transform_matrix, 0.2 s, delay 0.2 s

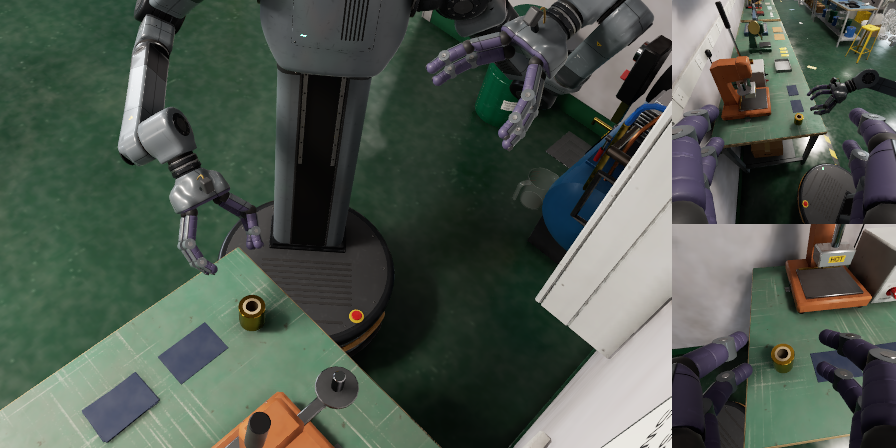R 462 -171 181, 63 51 -59, 63 -78 0, 85, tips 22 -53 176, 22 51 176, -22 51 176, -22 -51 176. L 367 228 538, 50 -68 -53, -81 -59 -1, 151, tips 22 88 176, 22 -88 176, -22 -88 176, -22 88 176. Camera 1161 -52 1257, -59 6 -80, -2 100 9
right matrix: 0.458 0.626 0.632 0.462 0.365 -0.780 0.508 -0.171 0.811 -0.002 -0.585 0.181; gripper: 0.085; thumb: 0.022 -0.053 0.176; index: 0.022 0.051 0.176; middle: -0.022 0.051 0.176; ring: -0.022 -0.051 0.176
left matrix: 0.305 -0.810 0.501 0.367 -0.440 -0.586 -0.680 0.228 0.845 -0.013 -0.535 0.538; gripper: 0.151; thumb: 0.022 0.088 0.176; index: 0.022 -0.088 0.176; middle: -0.022 -0.088 0.176; ring: -0.022 0.088 0.176

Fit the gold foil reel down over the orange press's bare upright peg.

right matrix: 0.464 0.561 0.685 0.471 0.318 -0.828 0.462 -0.154 0.827 0.003 -0.563 0.093; gripper: 0.086; index: 0.022 0.052 0.176; middle: -0.022 0.052 0.176; ring: -0.022 -0.052 0.176
left matrix: 0.304 -0.810 0.501 0.367 -0.439 -0.586 -0.681 0.228 0.845 -0.013 -0.534 0.538
